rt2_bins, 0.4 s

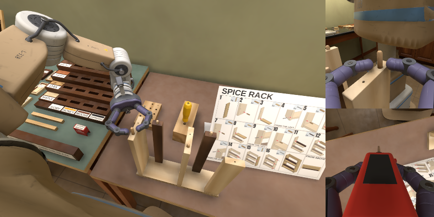R 330 -262 295, 0 0 -100, 0 100 0, 34, tips 0 -27 145, 0 24 146. L 239 222 274, -65 -76 2, -76 65 1, 17, tips 0 17 130, 0 -17 131. Base. Camera 88 41 617, 57 35 -74, 52 -86 0

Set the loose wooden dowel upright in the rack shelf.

0 128 128 128 128 128 128 216 128 128 128 128 128 128 129 128 140 128 128 128 218 128 128 128 128 129 128 128 128 128
